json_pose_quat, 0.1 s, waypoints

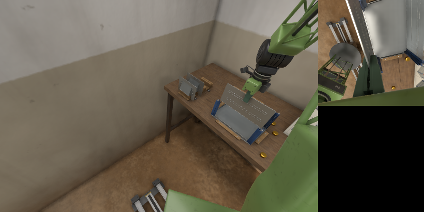R 601 -39 214, 0 0 -100, 79 -61 0, 1. Camera 17 217 706, 66 19 -73, 28 -96 0
{"arm": {"position": [0.601, -0.039, 0.214], "rotation": [0.001, -0.897, -0.441, 0.000], "gripper": 0.001}}

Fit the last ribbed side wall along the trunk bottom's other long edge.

{"arm": {"position": [0.601, -0.039, 0.198], "rotation": [0.000, -0.897, -0.443, -0.001], "gripper": 0.000}}
